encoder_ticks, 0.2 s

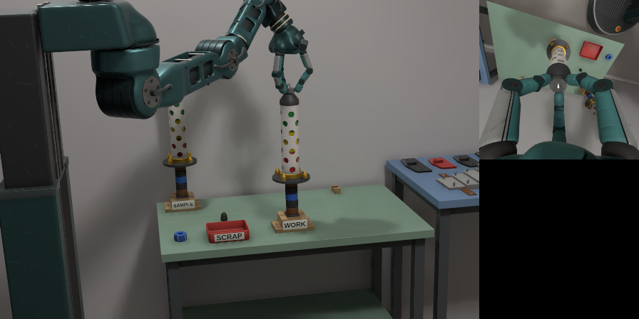R joints -55 87 39 -38 -105 -128, 481 452 395, -1 0 -100, -97 25 1, 29, tips 0 -24 152, 19 11 151, -19 11 151. Torso joints 572. Base. Camera 130 -1428 721, 11 96 -26, 99 -12 -4
1428,3036,2490,1614,850,592,29,0,-24,152,19,11,151,-19,11,151,572,0,0,2048

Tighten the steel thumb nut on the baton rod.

1445,2971,2656,1728,877,364,39,0,-28,153,24,14,152,-24,14,152,572,0,0,2048
